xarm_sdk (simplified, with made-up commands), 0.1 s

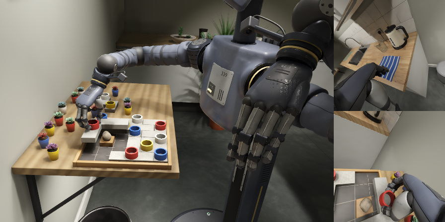R 522 -162 952, -6 3 -100, 86 50 -3, 35, tips 14 20 124, 23 69 125, 5 71 125, -10 43 56, -22 42 51. L 317 411 1191, 0 0 -100, -90 -44 0, 96, tips 15 12 123, 21 -106 124, 4 -106 125, -13 -107 122, -28 -104 102. Camera 591 691 1410, -35 -83 -43, -93 36 6
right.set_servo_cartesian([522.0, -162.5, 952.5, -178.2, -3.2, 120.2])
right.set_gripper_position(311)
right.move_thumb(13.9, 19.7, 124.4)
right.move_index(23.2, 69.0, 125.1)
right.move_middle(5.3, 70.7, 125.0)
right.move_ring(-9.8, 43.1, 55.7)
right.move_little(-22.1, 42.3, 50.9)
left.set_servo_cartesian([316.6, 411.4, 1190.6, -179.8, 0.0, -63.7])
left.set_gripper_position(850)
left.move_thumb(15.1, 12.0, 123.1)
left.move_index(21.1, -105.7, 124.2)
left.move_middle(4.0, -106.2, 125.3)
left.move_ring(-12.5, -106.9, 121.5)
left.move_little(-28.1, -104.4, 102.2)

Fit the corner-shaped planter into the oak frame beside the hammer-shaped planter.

right.set_servo_cartesian([522.2, -158.4, 946.4, -177.5, -1.5, 120.2])
right.set_gripper_position(179)
right.move_thumb(17.6, 60.6, 108.5)
right.move_index(21.6, 49.9, 119.1)
right.move_middle(5.2, 51.3, 117.0)
right.move_ring(-9.9, 43.4, 55.7)
right.move_little(-21.5, 41.5, 51.6)
left.set_servo_cartesian([316.3, 412.0, 1190.4, -179.8, -0.1, -63.7])
